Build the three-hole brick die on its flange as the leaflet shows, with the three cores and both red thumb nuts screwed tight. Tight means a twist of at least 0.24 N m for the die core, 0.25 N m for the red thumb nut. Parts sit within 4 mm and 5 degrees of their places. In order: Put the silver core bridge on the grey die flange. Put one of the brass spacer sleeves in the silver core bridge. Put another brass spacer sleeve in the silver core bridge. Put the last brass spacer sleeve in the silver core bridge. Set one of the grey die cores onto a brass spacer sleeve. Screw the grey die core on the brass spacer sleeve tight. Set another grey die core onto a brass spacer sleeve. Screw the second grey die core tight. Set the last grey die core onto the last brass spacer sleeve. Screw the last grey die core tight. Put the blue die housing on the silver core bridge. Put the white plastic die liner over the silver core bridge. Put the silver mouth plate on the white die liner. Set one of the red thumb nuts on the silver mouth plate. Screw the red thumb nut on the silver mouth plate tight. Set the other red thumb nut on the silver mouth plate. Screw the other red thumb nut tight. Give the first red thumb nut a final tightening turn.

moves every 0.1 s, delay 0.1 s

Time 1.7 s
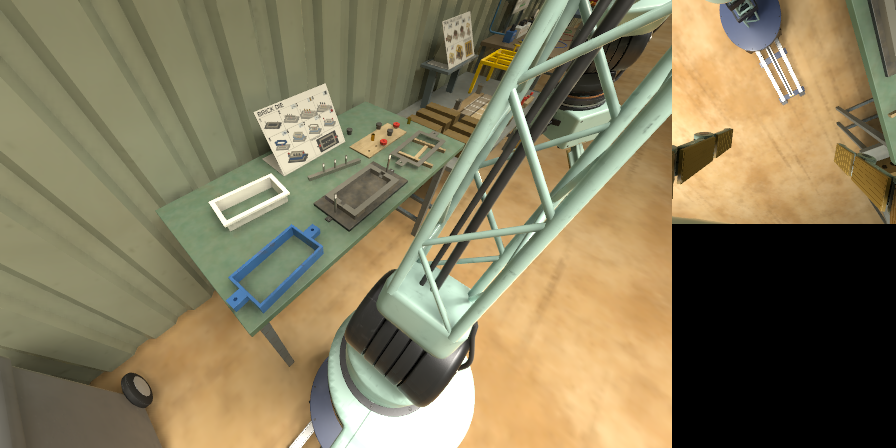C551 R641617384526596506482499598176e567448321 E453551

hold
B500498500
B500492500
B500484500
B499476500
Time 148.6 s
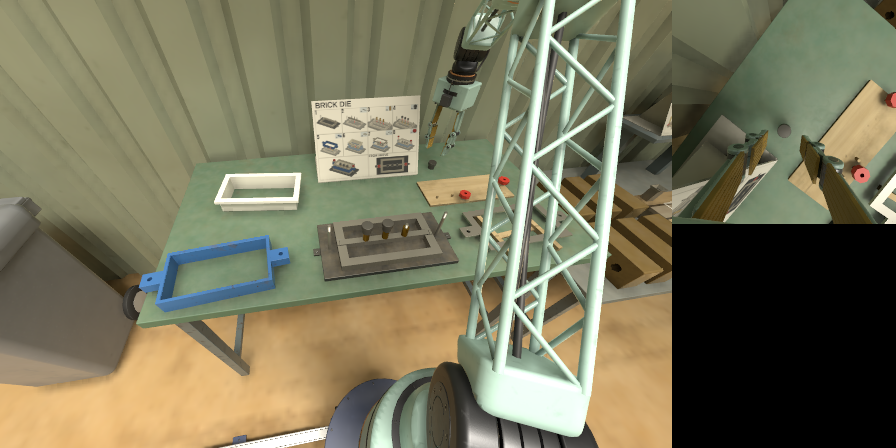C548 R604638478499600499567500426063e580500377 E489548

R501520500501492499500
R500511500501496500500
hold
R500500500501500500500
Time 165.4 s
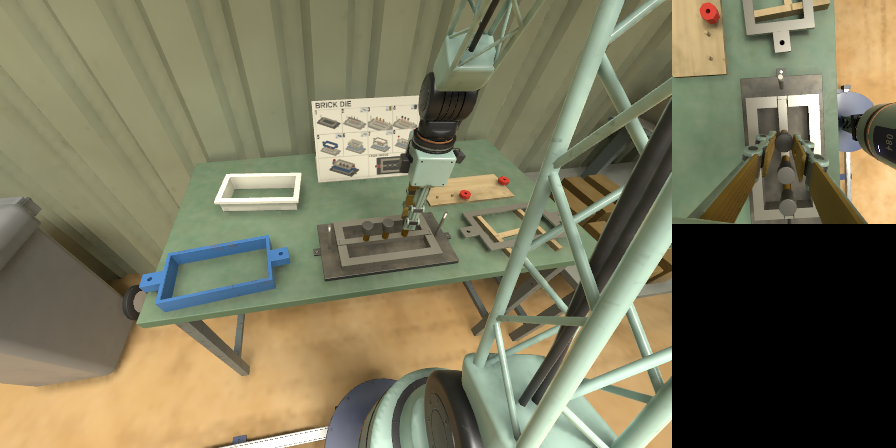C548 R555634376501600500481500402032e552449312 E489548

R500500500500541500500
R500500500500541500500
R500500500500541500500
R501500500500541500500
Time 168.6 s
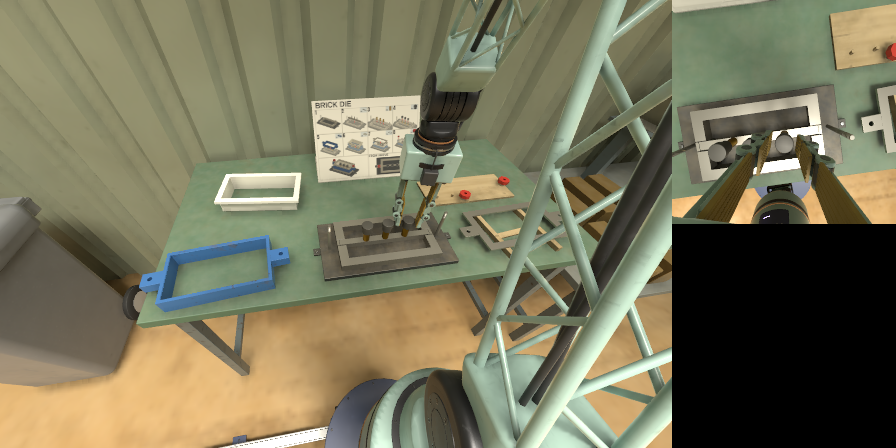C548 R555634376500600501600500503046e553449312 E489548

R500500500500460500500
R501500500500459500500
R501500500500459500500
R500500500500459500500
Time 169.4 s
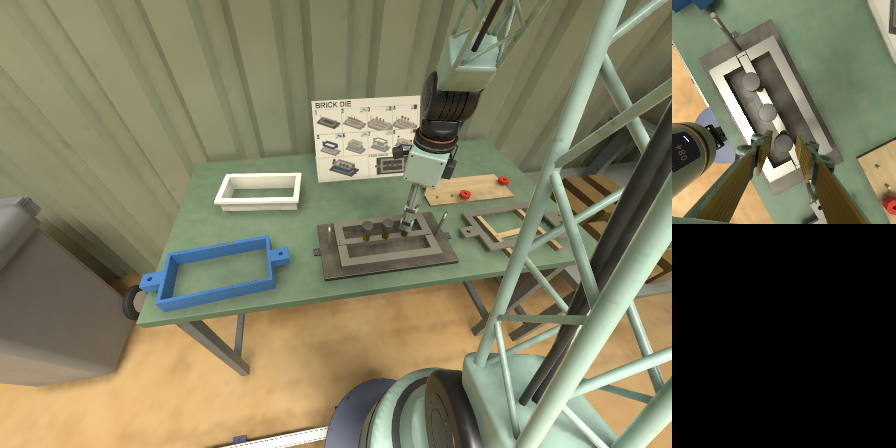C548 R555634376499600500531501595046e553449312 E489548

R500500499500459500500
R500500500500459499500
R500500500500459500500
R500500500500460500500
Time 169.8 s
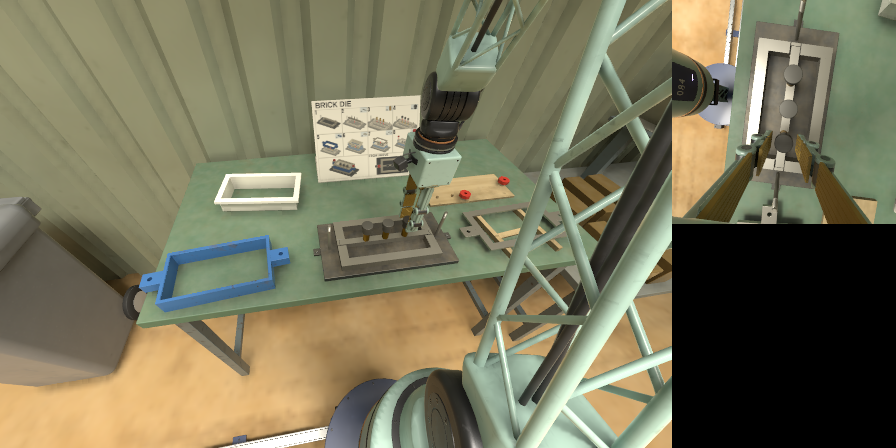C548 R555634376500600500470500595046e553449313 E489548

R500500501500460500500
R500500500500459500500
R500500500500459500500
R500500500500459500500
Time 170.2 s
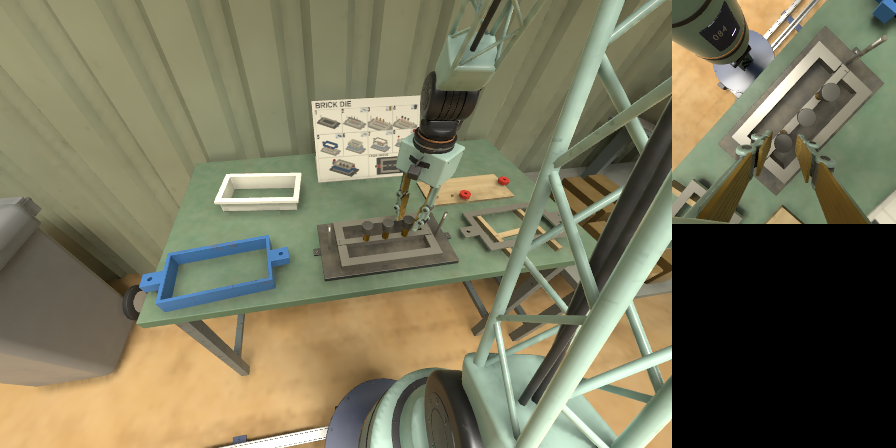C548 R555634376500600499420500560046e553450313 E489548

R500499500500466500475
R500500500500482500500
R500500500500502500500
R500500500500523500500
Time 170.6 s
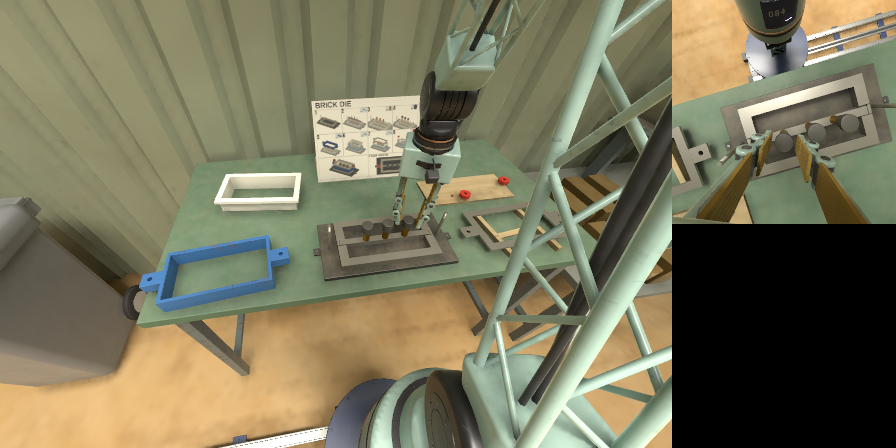C548 R555634376500600499403500526040e553449313 E489548

R500500500500537500500
R500500500500542500500
R500500500500542500500
R500500500500542500500
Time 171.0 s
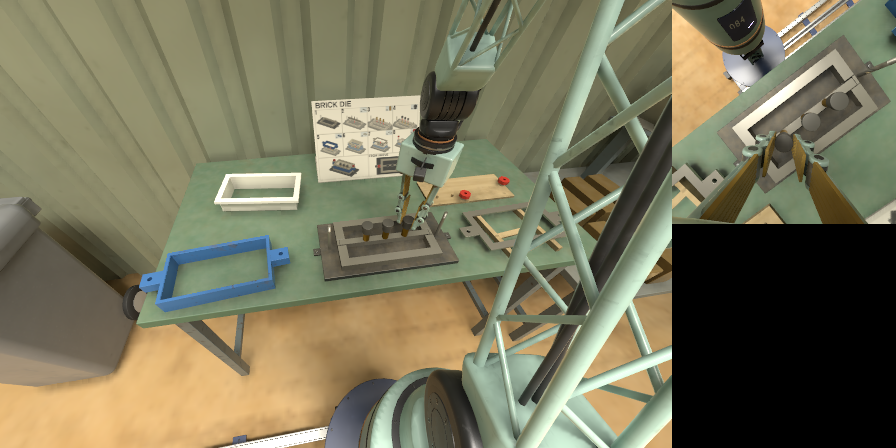C548 R555634376500600499430500571032e553449313 E489548

R500500500500541500500
R500500500500541500500
R500500500500541500500
R500500500500541500500
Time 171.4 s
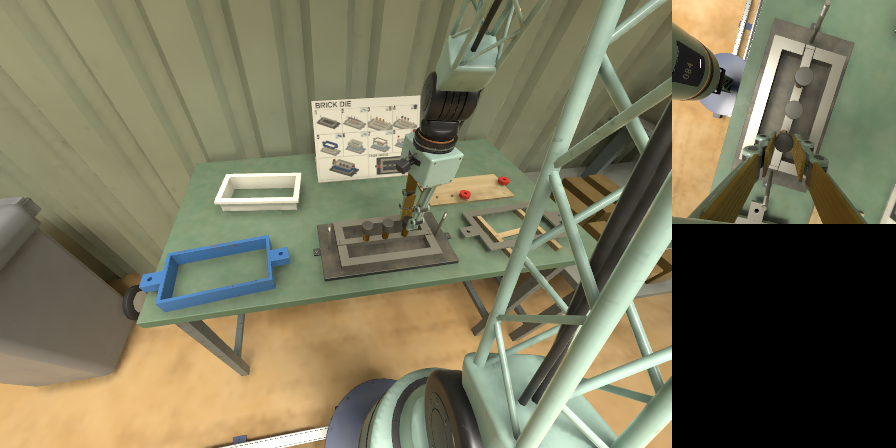C548 R555634376499600500484500599032e553449313 E489548

R500500500500541500500
R500500500500541500500
R500500501500541500500
R500500501500541500500
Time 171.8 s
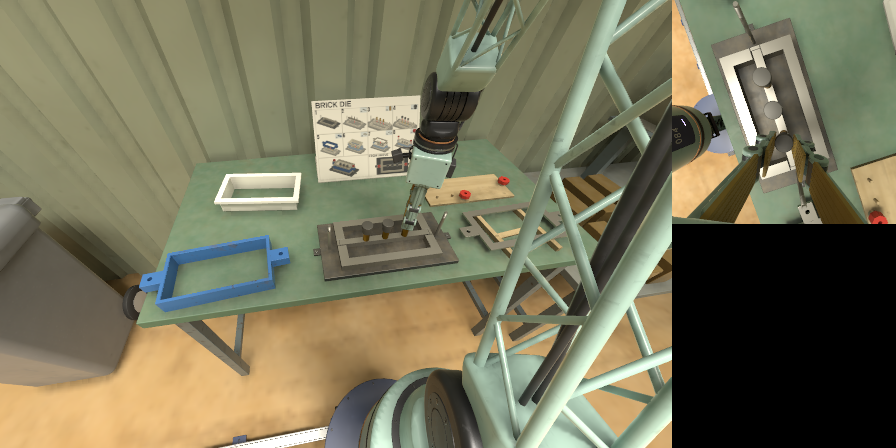C548 R555634376499600500544500590032e553449313 E489548

R500500501500541500500
R500500500501541500500
R500500500501541500500
R500500501500541500500
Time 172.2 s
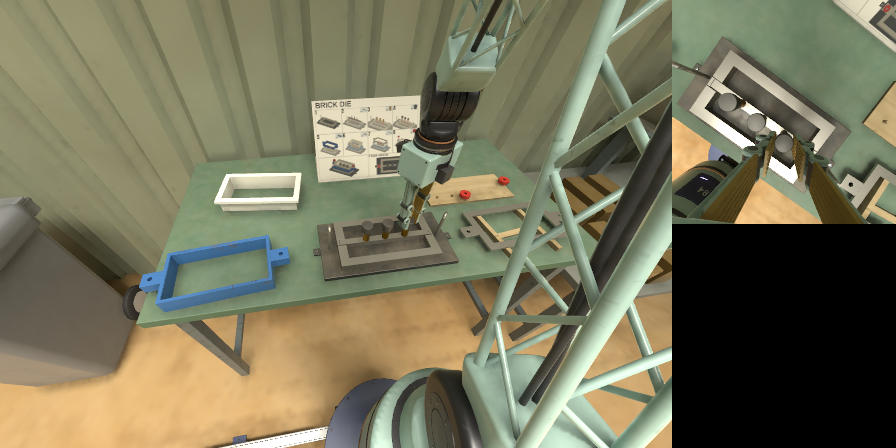C548 R555634376500600501588500548032e553449312 E489548

R500500501500541500500
R500500501500541500500
R500500500500541500500
R500500501500541500500
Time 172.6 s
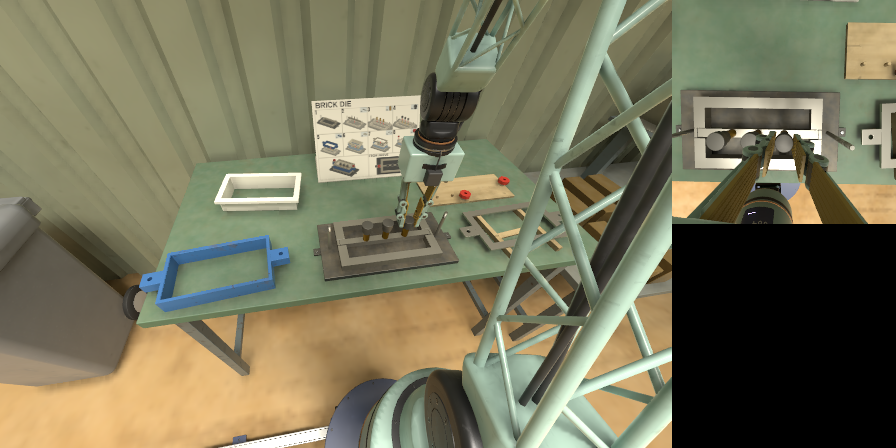C548 R555634376500600501599500488032e553449312 E489548

R500500501500541500500
R500500500500541500500
R500500500500541500500
R500500500501541500500
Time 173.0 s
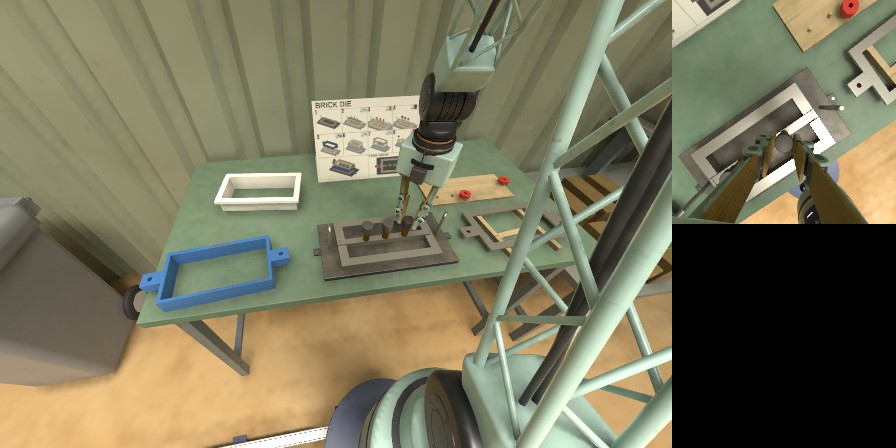C548 R555634376500600500574500433032e552449312 E489548

R500500500500541500500
R500500501500541500500
R500500501500541500500
R500500500501541500500
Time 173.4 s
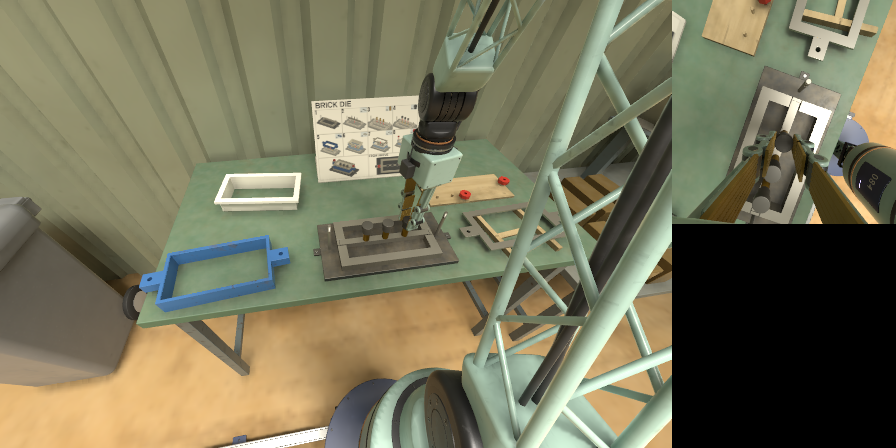C548 R555634376501600500521499402032e552449313 E489548

R500500500501541501500
R500500500500541501500
R500500501500541500500
R500500500500541499500
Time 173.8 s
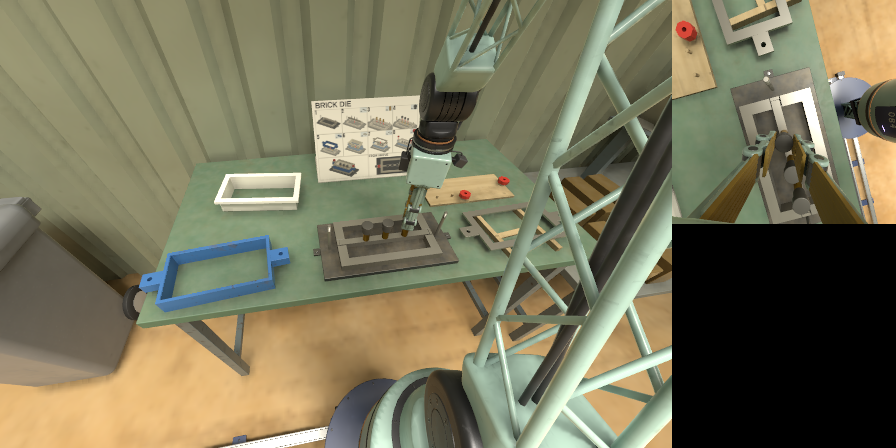C548 R555634376500600500461500408032e552449313 E489548

R500500500500541500500
R500500500500541500500
R500500500500541500500
R500500500500541500500
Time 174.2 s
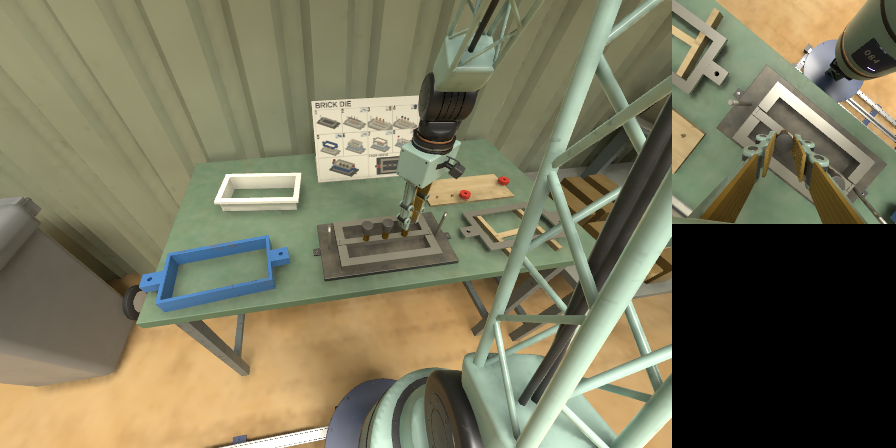C548 R555634376501600499415500448032e552450313 E489548

R500500500500530500500
R500500500500514500500
hold
hold
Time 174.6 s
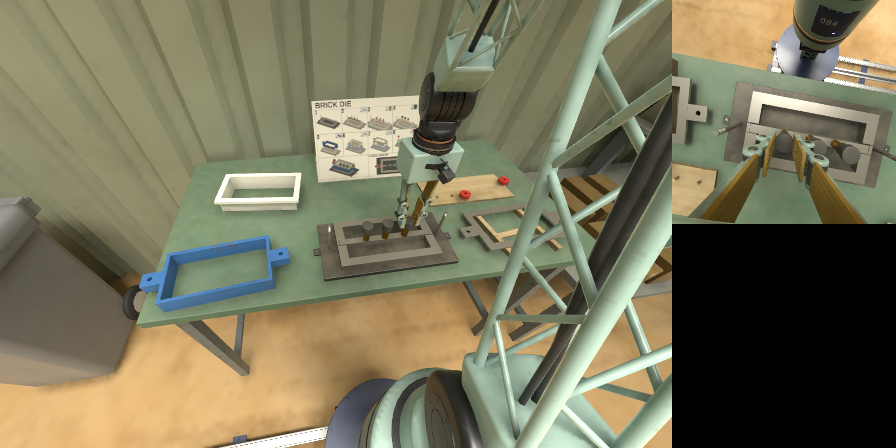C548 R555634376500600499402500481032e552450313 E489548

R500500500500499500514
hold
R500500500500496500500
R500500500500483500500
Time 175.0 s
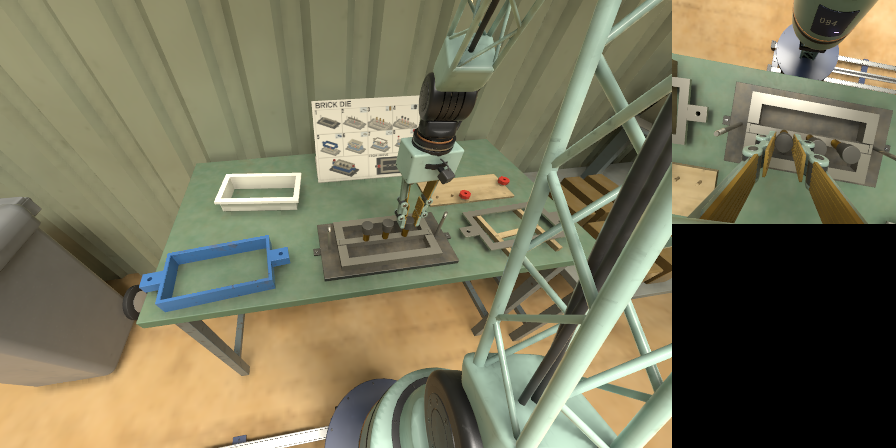C548 R555634376500600499402500480036e552450313 E489548

R500500500500468500500
R500500500500461500500
R500500500500459500500
R500500500500459500500
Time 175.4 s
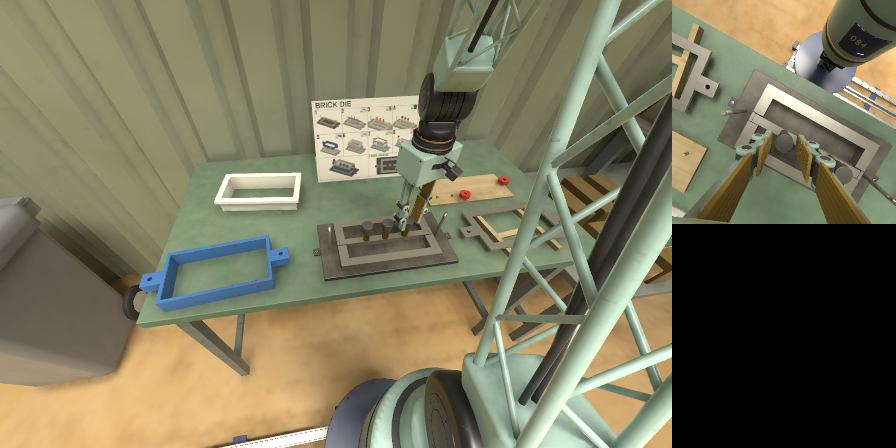C548 R555634376501600499422500438046e552450313 E489548

R500500500500459500500
R500500500500459500500
R500500500500459500500
R500500500500459500500
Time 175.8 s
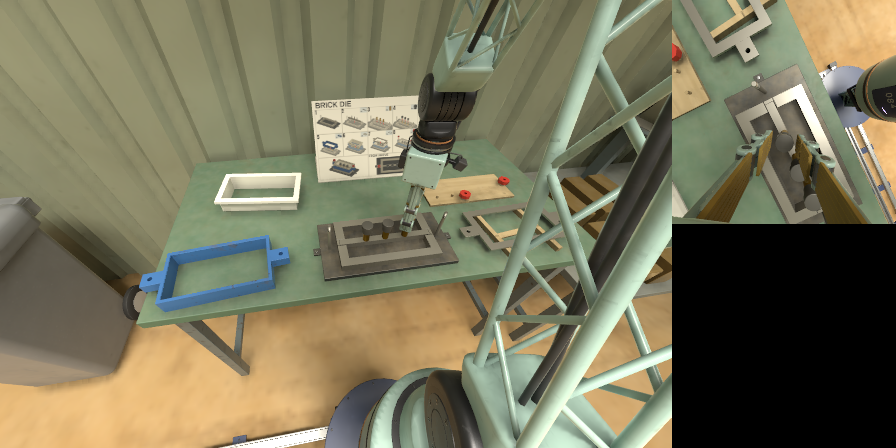C548 R555634376501600500473500404046e552449313 E489548

R500500500500459500500
R500500500500459500500
R500500500500459500500
R500500500500460500500
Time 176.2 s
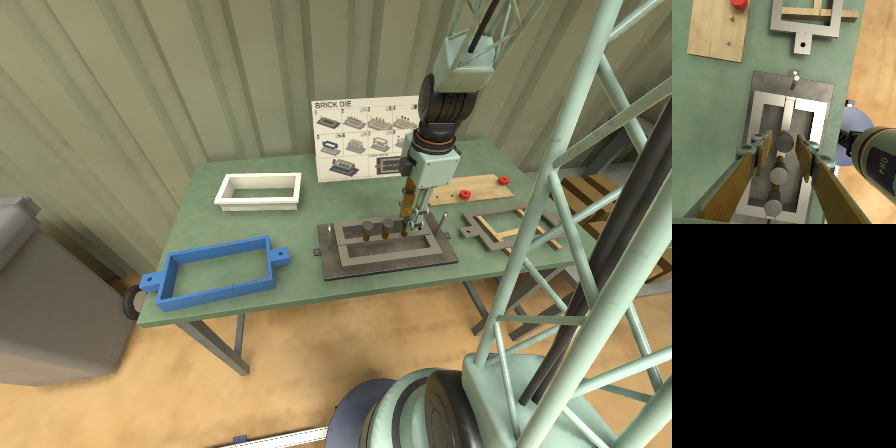C548 R555634376501600500534500406046e552449313 E489548

R500500500500460500500
R500500500500459500500
R500500500500459500500
R500500500500459500500
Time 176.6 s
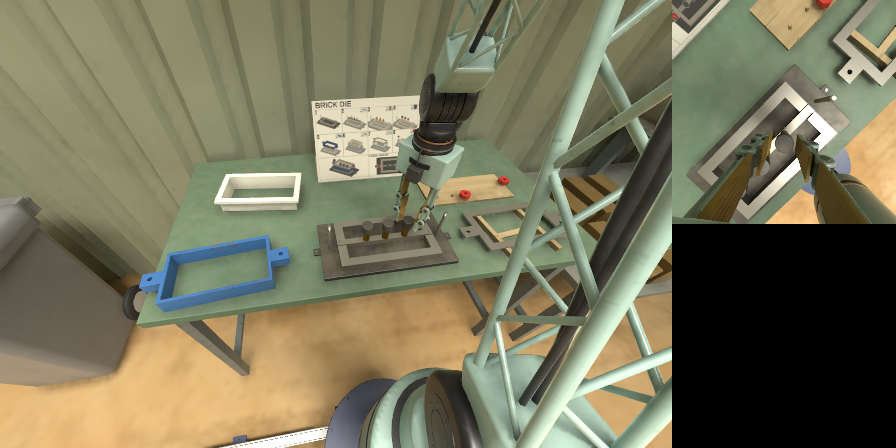C548 R555634376500600501582500442046e553449312 E489548

R500500500500459500500
R500500500500459500500
R500500500500460500500
R500500500500460500500
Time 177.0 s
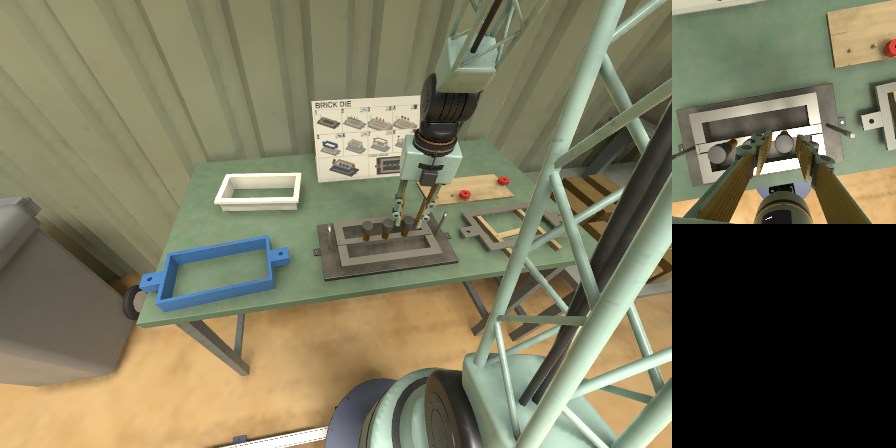C548 R555634376500600501600500500046e553449312 E489548

R500500500500459500500
R501500500500459500500
R501500500500459499500
R500500500500459499500
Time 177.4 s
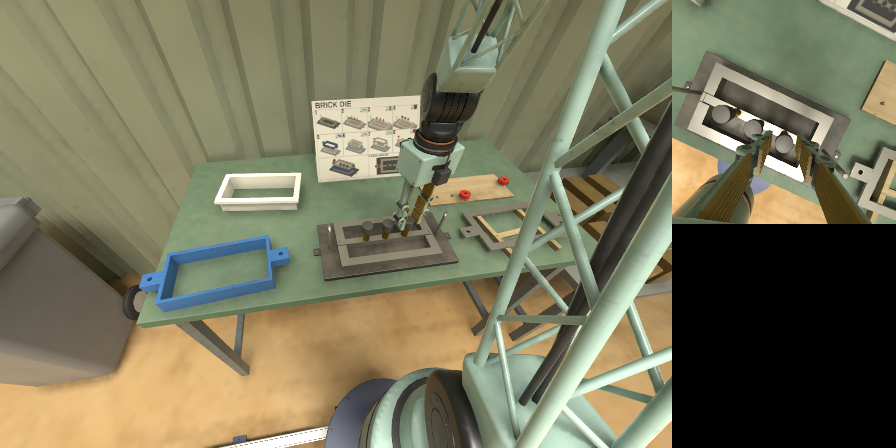C548 R555634376499600500582500557046e553449313 E489548

R499500500500459500500
R500500500500459500500
R500500500500460500500
R500500500500459500500
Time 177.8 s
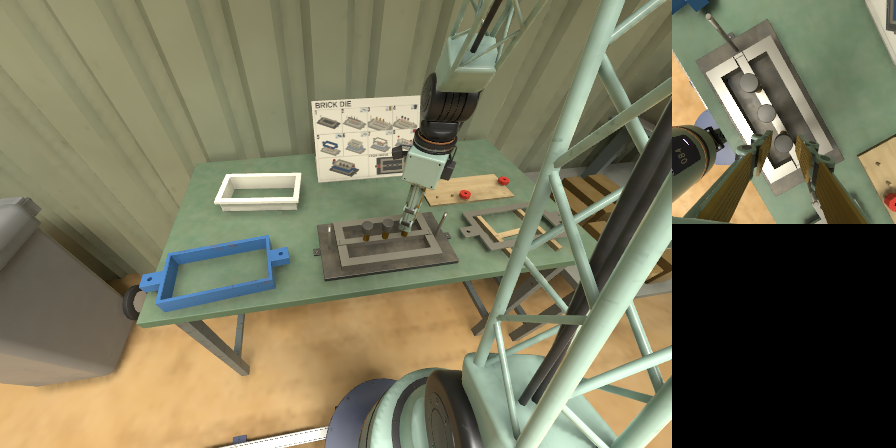C548 R555634376500600500533500594046e553449313 E489548

R500500500500459500500
R500500500500459500500
R500500500500460500500
R500500500500460500500
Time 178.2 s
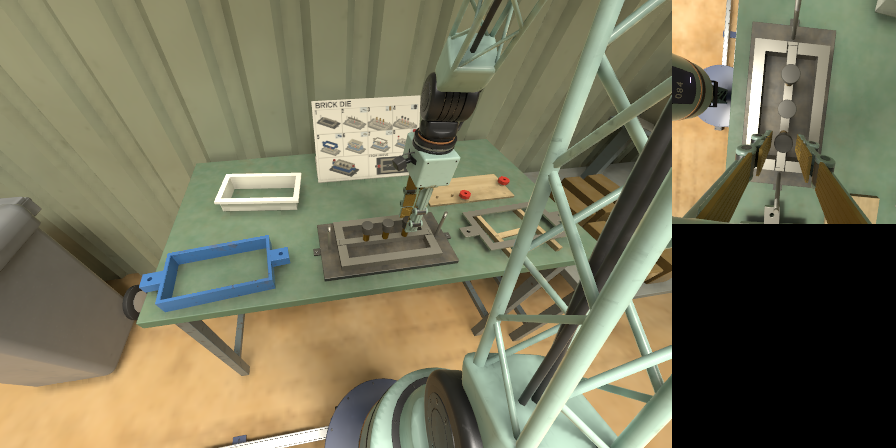C548 R555634376500600500473500596046e553450313 E489548

R500500500500459500500
R500500500500459500500
R500500500500459500500
R500500500500459500500
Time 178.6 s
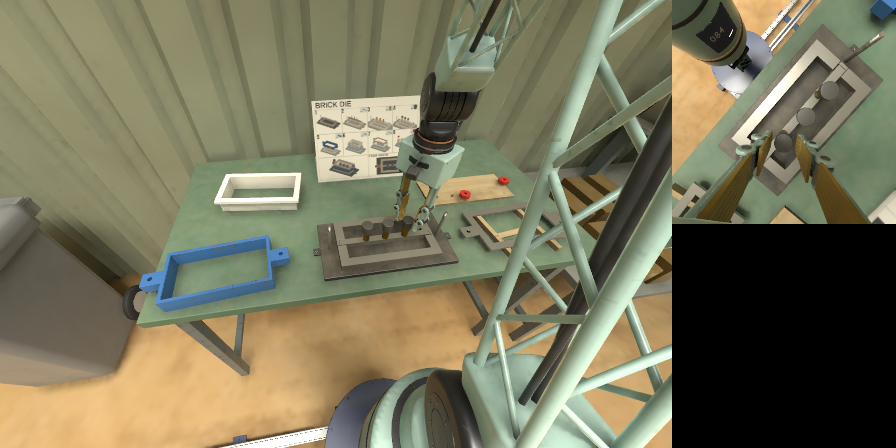C548 R555634376500600499422500563046e553450313 E489548

R500500500500462500475
R500500500500477500500
R500500500500496500500
R500500500500518500500
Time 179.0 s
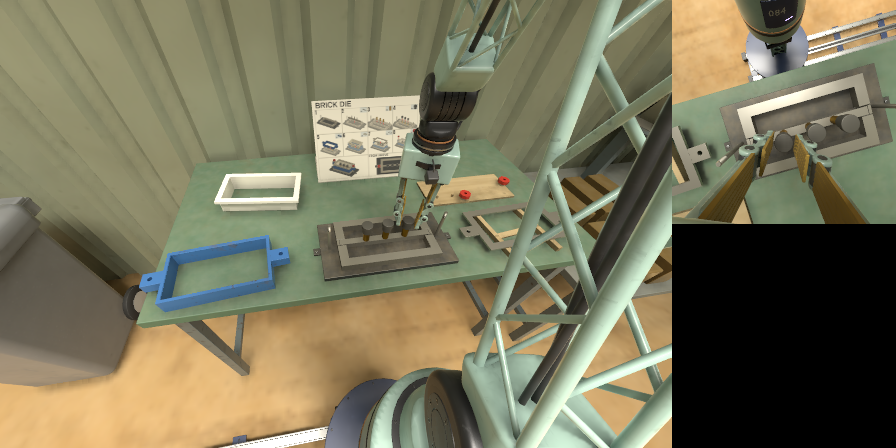C548 R555634376500600499403500524033e553450313 E489548

R500500500500534500500
R500500500500541500500
R500500500500542500500
R500500500500542500500
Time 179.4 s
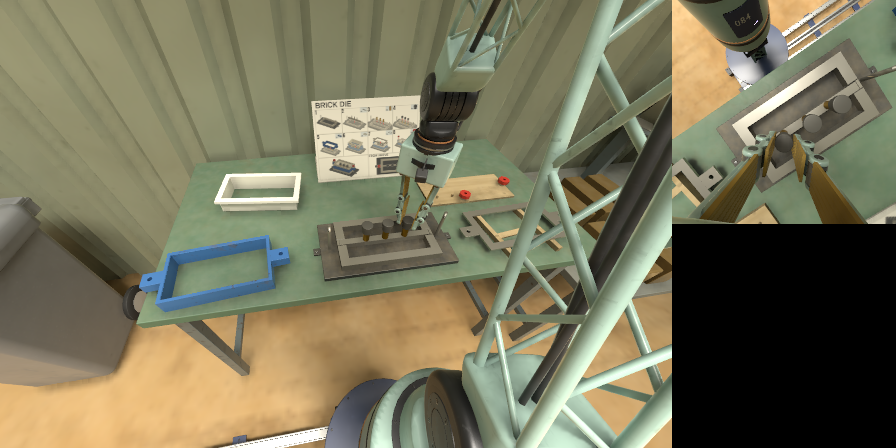C548 R555634376500600499426500567032e553450313 E489548

R500500500500541500500
R500500500500541500500
R500500500500541500500
R500500500500541500500
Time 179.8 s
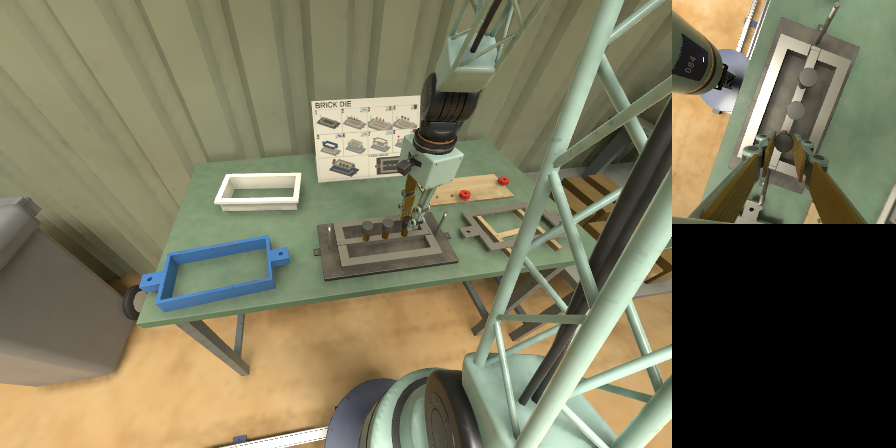C548 R555634376500600500479500598032e553450313 E489548

R500500500500541500500
R500500500500541500500
R500500501500541500500
R500500501500541500500
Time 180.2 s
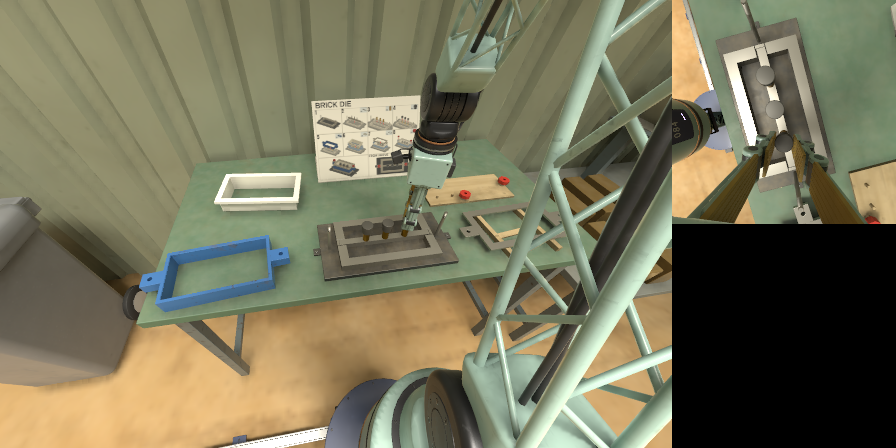C548 R555634376500600500539500592032e553450313 E489548

R500500501500541500500
R500501500501541500500
R500501501501541500500
R500501501500541500500
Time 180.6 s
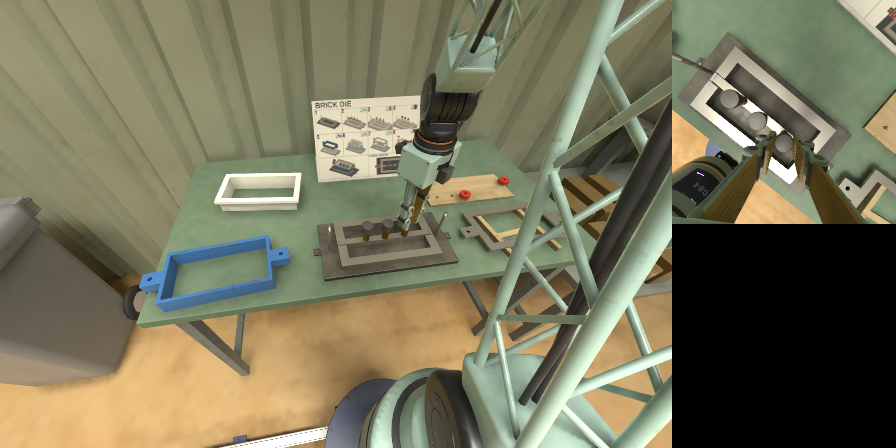C548 R555634376500600501585500553032e553449313 E489548

R500500501500541500500
R500501501500541500500
R500501501501541500500
R500501501500541500500
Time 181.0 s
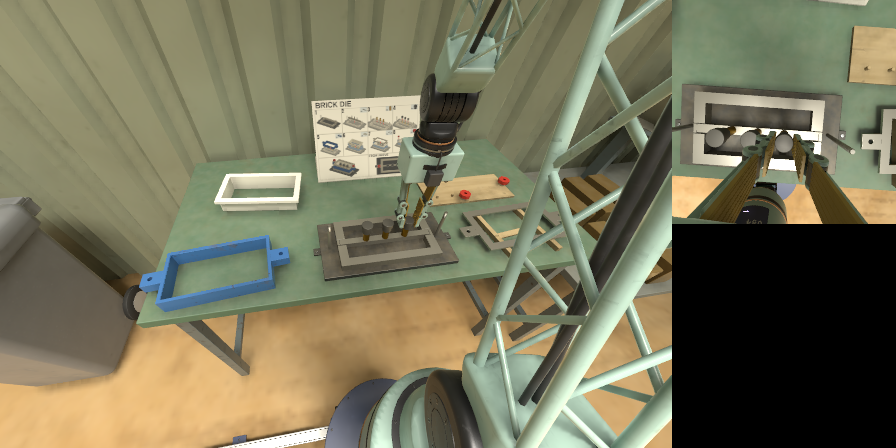C548 R555634376500600500600500493032e553449313 E489548

R500501501500541500500
R500501501500541500500
R500501501501541500500
R500501501501541500500
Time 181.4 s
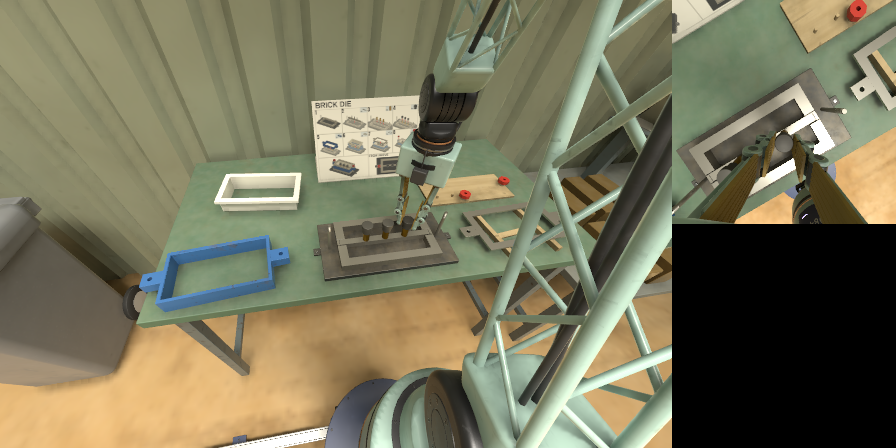C548 R555634376501600500578500437032e552449313 E489548

R501501501500541500500
R501501501500541501500
R501501501500541500500
R500501500501541499500
